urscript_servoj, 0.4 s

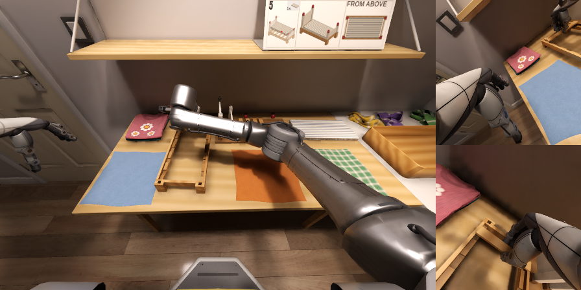R joints 73 11 -63 85 34 -95 81, 688 125 851, 0 0 -100, 100 -4 0, 17, tips 16 33 134, 24 67 135, 7 67 135, -11 65 131. L joints -13 74 38 138 76 -88 34, 432 496 960, 0 0 -100, -100 0 0, 104, tips 9 10 133, 25 -112 135, 6 -113 135, -11 -113 131. Torso joints 587. Base. Head 0 45. Camera 136 3 1287, 70 0 -71, 0 -100 0
servoj([1.2720, 0.1919, -1.0944, 1.4917, 0.5863, -1.6524, 1.4116]) # right
rq_move(213) # right
set_thumb([0.016, 0.033, 0.134]) # right
set_index([0.024, 0.067, 0.135]) # right
set_middle([0.007, 0.067, 0.135]) # right
set_ring([-0.011, 0.065, 0.131]) # right
servoj([-0.2244, 1.2867, 0.6563, 2.4019, 1.3180, -1.5319, 0.5863]) # left
rq_move(0) # left
set_thumb([0.009, 0.010, 0.133]) # left
set_index([0.025, -0.112, 0.135]) # left
set_middle([0.006, -0.113, 0.135]) # left
set_ring([-0.011, -0.113, 0.131]) # left
set_torso([0.587])
set_base([0.000, 0.000, 0.0000])
set_head([0.0014, 0.7856])

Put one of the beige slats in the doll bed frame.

servoj([1.2613, 0.2035, -1.0923, 1.5053, 0.5871, -1.6301, 1.3947]) # right
rq_move(249) # right
set_thumb([0.016, 0.049, 0.129]) # right
set_index([0.024, 0.059, 0.133]) # right
set_middle([0.006, 0.063, 0.134]) # right
set_ring([-0.011, 0.063, 0.130]) # right
set_base([0.000, 0.000, 0.0003])
